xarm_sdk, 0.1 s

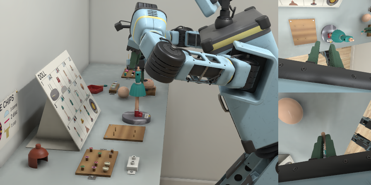R 444 -242 83, -9 22 -97, -95 -30 3, 7. L 438 118 270, 19 -32 -93, -28 -92 26, 24. Base. Camera 275 1758 657, 8 -95 -29, -99 -10 4
right.set_servo_cartesian([444.0, -242.5, 82.7, 178.5, 13.6, -73.1])
right.set_gripper_position(58)
left.set_servo_cartesian([437.9, 118.5, 270.4, 164.6, -15.4, -12.8])
left.set_gripper_position(187)
base.move(0.0, 0.0, 0.0)

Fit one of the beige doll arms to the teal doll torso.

right.set_servo_cartesian([455.8, -232.7, 112.7, 177.4, 26.6, -70.0])
right.set_gripper_position(0)
left.set_servo_cartesian([447.1, 55.1, 269.3, 157.7, -8.6, -4.3])
base.move(-0.1, 0.0, 0.0)
